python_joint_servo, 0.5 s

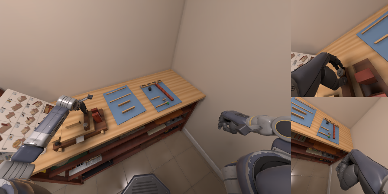R joints 106 42 -52 129 65 -105 -7, 304 -391 261, -1 0 -100, 100 1 -1, 0, tips 21 44 80, 17 48 124, 6 44 75, -10 40 66, -22 38 59. L joints 62 56 -76 79 29 -67 45, 579 402 119, 1 -1 -100, -87 -49 0, 31, tips 19 -24 124, 24 -70 126, 6 -69 125, -10 -40 59, -22 -39 53. Torso joints 689. Base. Camera 113 -8 702, 70 -6 -72, -9 -100 0
right.servo_j([1.856, 0.733, -0.915, 2.245, 1.134, -1.835, -0.124])
right.gripper.move(0.000)
right.move_thumb(0.021, 0.044, 0.080)
right.move_index(0.017, 0.048, 0.124)
right.move_middle(0.006, 0.044, 0.075)
right.move_ring(-0.010, 0.040, 0.066)
right.move_little(-0.022, 0.038, 0.059)
left.servo_j([1.074, 0.982, -1.331, 1.376, 0.507, -1.170, 0.791])
left.gripper.move(0.031)
left.move_thumb(0.019, -0.024, 0.124)
left.move_index(0.024, -0.070, 0.126)
left.move_middle(0.006, -0.069, 0.125)
left.move_ring(-0.010, -0.040, 0.059)
left.move_little(-0.022, -0.039, 0.053)
torso.move(0.689)
base.move(0.000, 0.000, 0.000)

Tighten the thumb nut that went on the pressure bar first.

right.move_index(0.017, 0.047, 0.125)
right.move_middle(0.006, 0.044, 0.074)
right.move_ring(-0.010, 0.040, 0.067)
left.servo_j([1.073, 0.982, -1.330, 1.376, 0.500, -1.175, 0.797])
left.gripper.move(0.007)
left.move_thumb(0.016, -0.033, 0.123)
left.move_index(0.023, -0.061, 0.125)
left.move_middle(0.006, -0.063, 0.124)
left.move_ring(-0.010, -0.041, 0.066)
left.move_little(-0.021, -0.039, 0.059)
base.move(0.000, 0.000, 0.001)
